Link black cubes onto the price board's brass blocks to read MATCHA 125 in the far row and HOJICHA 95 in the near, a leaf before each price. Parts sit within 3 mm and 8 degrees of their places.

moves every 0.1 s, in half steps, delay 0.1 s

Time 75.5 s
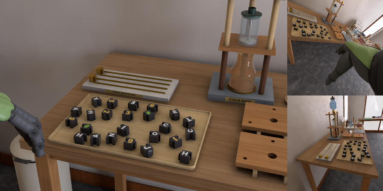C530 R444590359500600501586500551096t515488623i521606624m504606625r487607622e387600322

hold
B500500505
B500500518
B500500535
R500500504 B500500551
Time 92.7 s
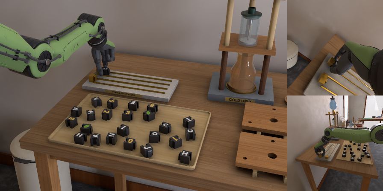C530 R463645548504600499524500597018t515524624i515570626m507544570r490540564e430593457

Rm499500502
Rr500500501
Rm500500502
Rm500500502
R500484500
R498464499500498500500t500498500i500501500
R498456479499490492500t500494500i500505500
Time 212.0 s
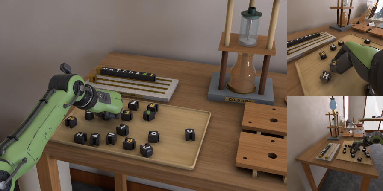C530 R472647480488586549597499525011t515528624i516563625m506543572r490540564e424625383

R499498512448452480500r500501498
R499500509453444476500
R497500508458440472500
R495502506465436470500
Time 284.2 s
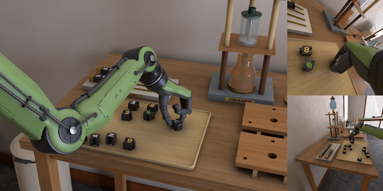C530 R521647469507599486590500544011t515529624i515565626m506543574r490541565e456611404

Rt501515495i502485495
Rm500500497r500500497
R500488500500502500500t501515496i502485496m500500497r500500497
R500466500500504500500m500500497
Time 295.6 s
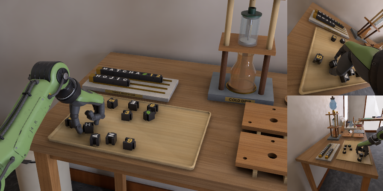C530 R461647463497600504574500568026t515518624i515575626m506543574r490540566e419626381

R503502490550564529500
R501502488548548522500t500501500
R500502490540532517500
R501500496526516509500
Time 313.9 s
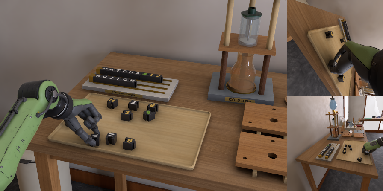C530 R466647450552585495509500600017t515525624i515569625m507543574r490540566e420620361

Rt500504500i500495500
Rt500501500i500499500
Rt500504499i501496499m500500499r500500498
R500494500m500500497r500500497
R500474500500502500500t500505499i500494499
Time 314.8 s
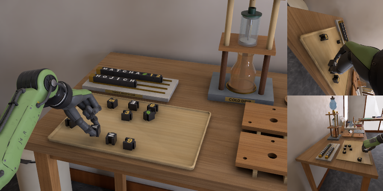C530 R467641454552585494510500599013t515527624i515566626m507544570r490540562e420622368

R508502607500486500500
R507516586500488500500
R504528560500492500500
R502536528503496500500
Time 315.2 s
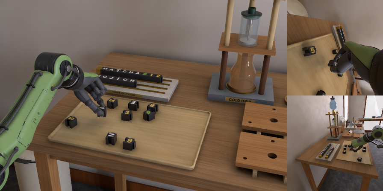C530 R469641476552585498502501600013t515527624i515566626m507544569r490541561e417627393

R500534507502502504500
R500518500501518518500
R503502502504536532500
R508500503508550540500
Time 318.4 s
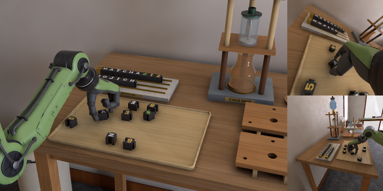C530 R470647480503600498563499577027t515518624i515576626m506543574r490540566e424625399

R490500500481428454500t501501500i500498500
R488502499488434452500t501505499i500495499m500500499r500500499
R490502497493444455500t501501500i500499500m500500501r500500501
R491504496497458460500t500505499i500495499m500500499r500500499
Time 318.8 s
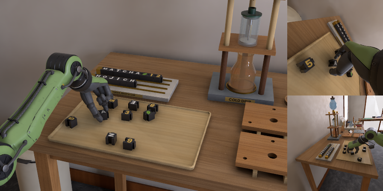C530 R469647480539592495515499599025t515519624i515574626m506543574r490540566e418626397

R494502495500470470500t500499500i499500500m500500501r500500501
R497502498500484483500t500503500i500496500m500500499r500500499
Rt500499500i500501500m500500501r500500501
Rt500502500i500498500
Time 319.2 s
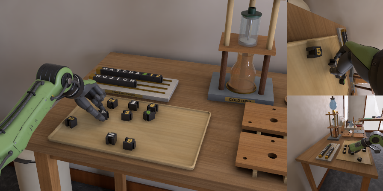C530 R468647480558581505492500600021t515522624i515572625m506543574r490540566e413627392

Rt500499500i500501500
hold
R497500500
Rt500504500i500496500
hold
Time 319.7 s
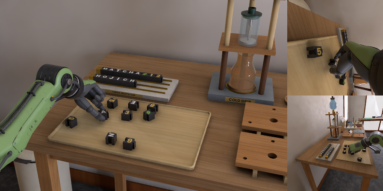C530 R468647480558581505492500600021t515522624i515572625m506543574r490540566e413627392

Ri500495500
Rt500503500i500495500
Rt500503500i500495500
Ri500495500
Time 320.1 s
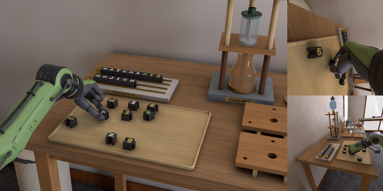C530 R468647480558581505492500600014t515526624i516567625m506543574r490540566e413627392

Rt500503500i500495500
Rt500501500i500497499m500500499r500500499
R500498500501504506500t500503499i500496498m500500497r500500497
R503498502499520522500t500506499i501495498
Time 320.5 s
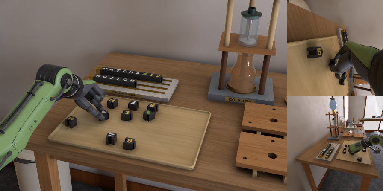C530 R468647480558581505492500600012t515527624i515564626m506543574r490540566e413627392

R508498503500536537500i500495499m500500497r500500497
R509498504504550545500m500500497r500500497
R508498503509558546500t500505499r500501498
R507498500511554540500
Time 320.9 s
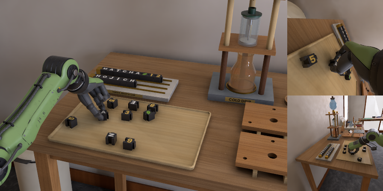C530 R469647480538592494516499599011t515528624i515564625m506543571r490540562e418626397

R506500499510542527500t500503499i500497499
R503502500505522514500t500501500i500499500m500500501r500499500
Rt500499500i500501500r500499501
R500500500t500498500i500503500
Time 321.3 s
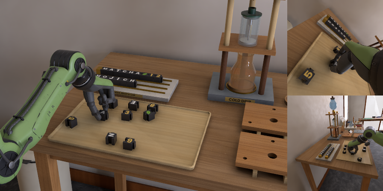C530 R469647480515599493545500589011t515527624i515564625m506543569r490541561e422626400

R500500500500500500500t500497500i500503500
Ri500503500
Rt501499500i500503500m500500501r500500501
Rm500500502r500500502
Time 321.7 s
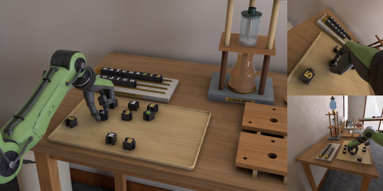C530 R469647480515599492545500589016t515525624i515567626m506543570r490540562e422626400

R499498502500496497500t500499500i500502500m500500502r500500503
R492498501497482490500m500500502
R488496503495474486500m500500502r500500502
R490498503496482492500
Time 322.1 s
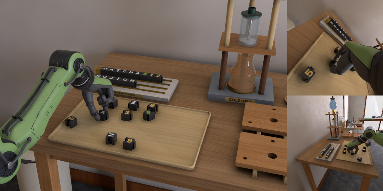C530 R468647480520598492538500593018t515524624i515570626m506543573r490540565e421626400

hold
R500500500500500500500
hold
hold
hold
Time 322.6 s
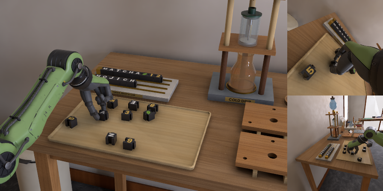C530 R467647480523597492533500594018t515524624i515570626m506543574r490540566e420626400

R500500497t500505500i500495500
hold
R500500500i500494500
Rt500504500i500494500
Rt500499500i500498500
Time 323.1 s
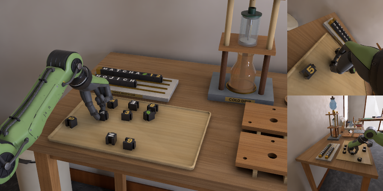C530 R467647480523597492533500594012t515528624i515566626m506543574r490540566e420626400

Rt501506499i501494498m500500499r500500499
Rt501512497i502488496m500500497r500500497
Rt501517495i502485495
R500494500m500500497r500500497
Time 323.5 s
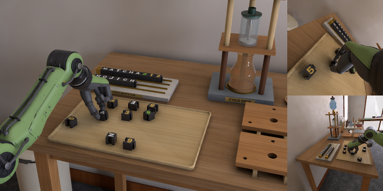C530 R467647480523597492533500594010t515528624i516563625m506543573r490540565e420626400

R500474500t501517495i502485495m500500497r500500497
R506454509500502500500m500500497
R521450535t502516495m500500497r500500497
R539456565
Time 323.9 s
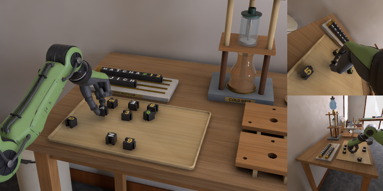C530 R468642481523597492534500594009t515529624i515563625m507544569r490540561e422625402

R553476588498498499500m500500497r500501497
R559492600498496499500
R562498602
R560500601501496498500m500501497r500501498
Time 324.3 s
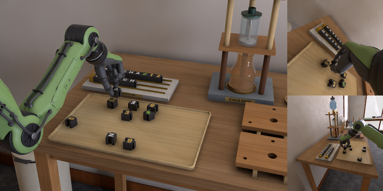C530 R478636498523597491533501594009t515530624i515563625m507544566r490541558e430619420

R553502590
R546504576
R535506557501498498500
R523508539
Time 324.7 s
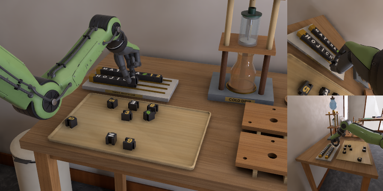C530 R490636517523597491531501595009t515530624i515563625m507545563r490542556e439608437

R510506520
hold
hold
hold
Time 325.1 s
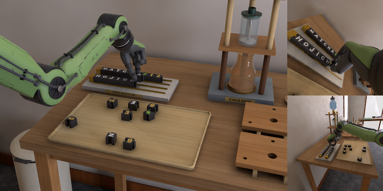C530 R493637523524597492530500595009t515530624i515563625m507545563r490542556e441604441

R502502501
R503504502
R502506501
R500506500
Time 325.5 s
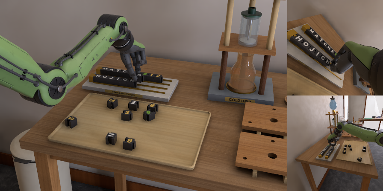C530 R493638523524597492530500595009t515530624i515563625m507545563r490542556e441604441

R500508500
R500510500
R500512500
R498512499
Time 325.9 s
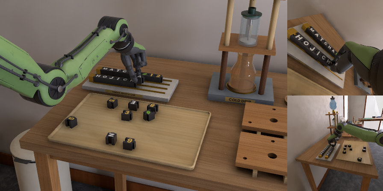C530 R494639523524597492530500595009t515530624i515563625m507545563r490542556e441604441

R498510499
R497510500502500501500
R499510502
R500510500
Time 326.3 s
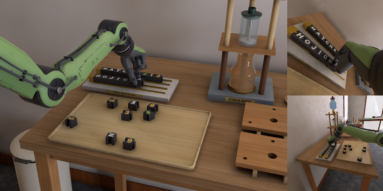C530 R493642523524597492531500595009t515530624i515563625m507545563r490542556e440604441

R500508500500500500500
R498508499
R498508499t500509498i501491498r500501500
Rt500501500i500499500r500501500
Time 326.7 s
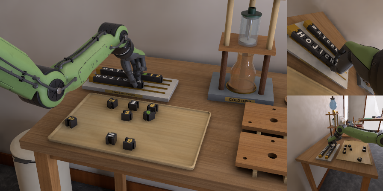C530 R493644523523597493531500595009t515530624i515563625m507545563r490542556e440605440

Rt500499500i500501500r500499500
Rt500497500i500502500r500499500
Rt500496500i500503500
Ri500503500
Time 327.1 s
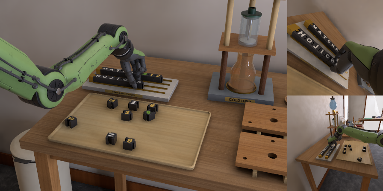C530 R493644523523597493531500595012t515528624i515565626m507545563r490542556e440605440

Ri500503500m500500502r500500502
Rm500499506r500499505
Ri500502500r500499506
Rt500499500m500500506r500499506
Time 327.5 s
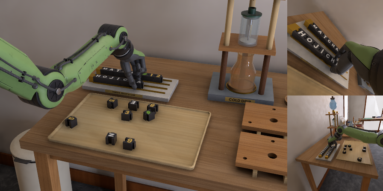C530 R493644523523597493531500595017t515525624i515569626m507544565r490541558e440605440

Rr500499505
Rm499501503
Rr500500502
Rm500500502r500500501
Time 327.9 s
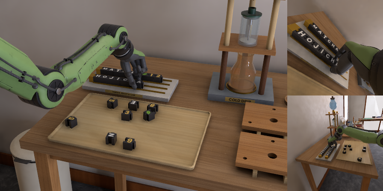C530 R493644523523597493531500595018t515524624i515570626m506544571r490540565e440605440

Rm500500502
R500490500
R500470500m500500502
R503458485500508503500t500494500i500505500
R509460460503520507500
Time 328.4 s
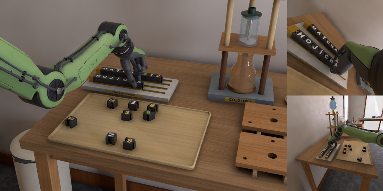C530 R493642523523597493531500595018t515524624i515570626m506544573r490540566e440605440

R514472433505530511500
R520486418506538512500
R521496414506542512500
R521500414506544512500
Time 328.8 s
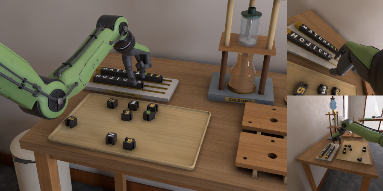C530 R496635510515598492550499587026t514518624i515575626m506544574r490540566e442609432

R518500414509546511500
R518500414510546510500
R518504421509544509500
R515514432507540507500
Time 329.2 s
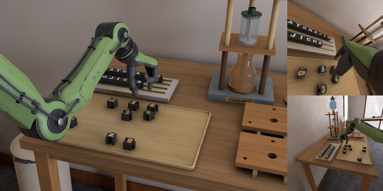C530 R499635492505600495576499565027t514518624i515575626m506544574r490540566e446614417

R513522445506530505500
R509528460505520504500
R506524475503512502500
R503512490502506501500
